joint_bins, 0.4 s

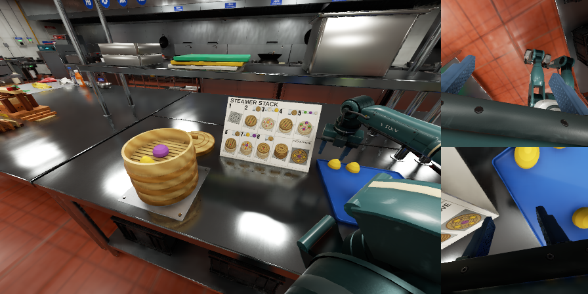R joints 99 105 -94 88 -102 87 -130, 284 -683 920, 8 -20 -98, -92 -39 1, 62. L joints -4 136 19 85 136 -103 10, 372 403 1208, 0 0 -100, 0 -100 0, 110. Torso joints 336. Base. Head -32 34. Camera 104 -47 1283, 70 -44 -56, -53 -85 0

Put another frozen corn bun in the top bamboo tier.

135 122 107 61 132 97 80 144 128 127 127 130 127 129 129 255 130 128 128 128 128 128
